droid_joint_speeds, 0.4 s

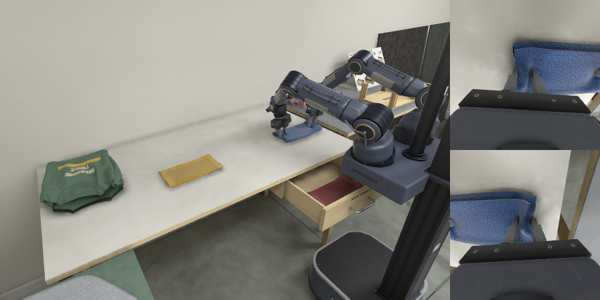R joints -21 77 -41 64 42 53 -20, 607 -110 837, 0 22 -97, 1 -97 -22, 28. L joints 11 71 23 64 -37 52 22, 605 118 838, 0 -22 -97, 1 -97 22, 29. Torso joints 592. Base. Camera -461 1149 1589, 74 -45 -50, -53 -85 -3

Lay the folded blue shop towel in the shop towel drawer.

[0.07, -0.02, 0.08, -0.02, 0.04, 0.03, -0.06, 0.85, 0.06, 0.01, 0.06, 0.03, 0.04, -0.06, -0.06, 0.85, 0.000, 0.000, 0.000, 0.000]
